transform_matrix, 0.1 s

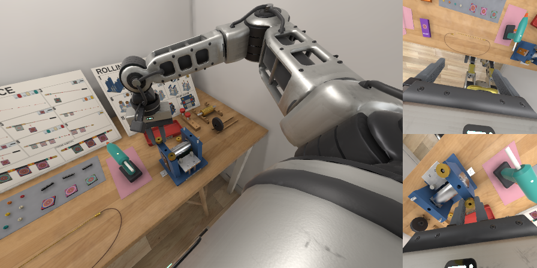R 416 -133 136, 0 0 -100, 39 92 0, 22. L 342 207 351, 0 0 -100, 0 -100 0, 110. Base. Head -40 46. Camera 102 -51 464, 53 -45 -72, -64 -77 0
right matrix: -0.919 0.394 -0.002 0.416 0.394 0.919 0.002 -0.133 0.003 0.001 -1.000 0.136; gripper: 0.022
left matrix: 1.000 0.002 0.000 0.342 0.002 -1.000 -0.001 0.207 0.000 0.001 -1.000 0.351; gripper: 0.110
base: 0.000 0.000 0.000
head: -0.699 0.804

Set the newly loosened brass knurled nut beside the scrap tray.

right matrix: -0.996 -0.084 0.001 0.417 -0.084 0.996 -0.001 -0.133 -0.001 -0.001 -1.000 0.138; gripper: 0.000
left matrix: 1.000 0.001 0.001 0.343 0.001 -1.000 0.000 0.207 0.001 0.000 -1.000 0.351
